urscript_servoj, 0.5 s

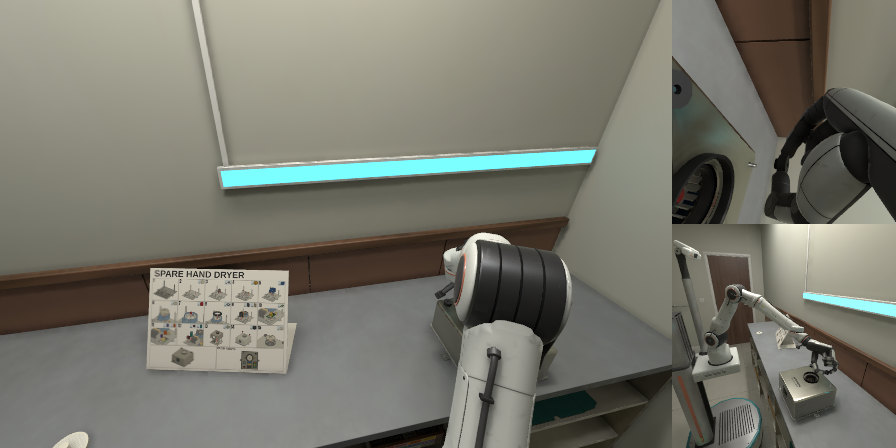R joints 35 28 98 -107 28 48, 595 -538 179, -20 -74 -64, 95 -32 6, 9, tips 24 43 155, 25 86 157, 9 63 95, -14 59 84, -31 57 76. Torso joints 541. Base. Camera 30 131 776, 86 -21 -47, -24 -97 0
servoj([0.6088, 0.4832, 1.7130, -1.8714, 0.4928, 0.8295])
rq_move(237)
set_thumb([0.024, 0.043, 0.155])
set_index([0.025, 0.086, 0.157])
set_middle([0.009, 0.063, 0.095])
set_ring([-0.014, 0.059, 0.084])
set_little([-0.031, 0.057, 0.076])
set_torso([0.541])
set_base([0.000, 0.000, 0.0000])

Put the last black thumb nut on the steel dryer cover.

servoj([0.6067, 0.4811, 1.7153, -1.8733, 0.4953, 0.8298])
rq_move(255)
set_thumb([0.024, 0.047, 0.154])
set_index([0.026, 0.081, 0.155])
set_little([-0.030, 0.058, 0.076])
set_base([-0.002, -0.039, 0.0000])
